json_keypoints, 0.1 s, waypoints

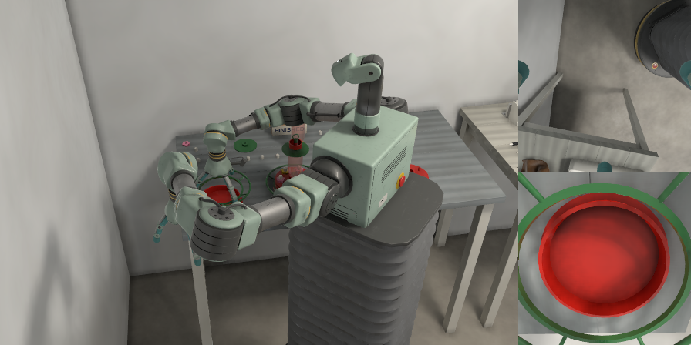R 573 -16 66, 0 0 -100, -24 97 0, 142, tips 0 -101 135, 84 49 138, -83 47 140. L 303 423 317, 0 0 -100, 0 -100 0, 142, tips 0 82 147, 71 -41 147, -71 -41 147. Base. Camera -492 1156 1352, 48 -63 -61, -81 -59 -2
{"right": {"points": [572.9, -16.2, 186.0, 592.9, -94.9, 66.1, 553.7, 62.4, 66.0], "thumb": [0.0, -100.7, 135.3], "index": [83.9, 49.1, 138.1], "middle": [-82.6, 47.1, 139.5]}, "left": {"points": [303.6, 422.8, 436.7, 303.4, 341.5, 316.9, 303.3, 503.6, 316.5], "thumb": [0.0, 82.0, 146.6], "index": [71.1, -41.0, 146.5], "middle": [-71.1, -41.1, 146.5]}, "base": [0.0, 0.0, 0.000]}

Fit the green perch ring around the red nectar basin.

{"right": {"points": [573.6, -14.1, 175.6, 594.5, -92.2, 55.5, 553.6, 64.7, 55.8], "thumb": [0.0, -101.8, 134.5], "index": [85.7, 50.7, 136.6], "middle": [-83.6, 47.6, 138.9]}, "left": {"points": [303.7, 422.5, 436.6, 303.6, 341.4, 316.7, 303.5, 503.5, 316.5]}, "base": [0.1, -0.1, 0.001]}
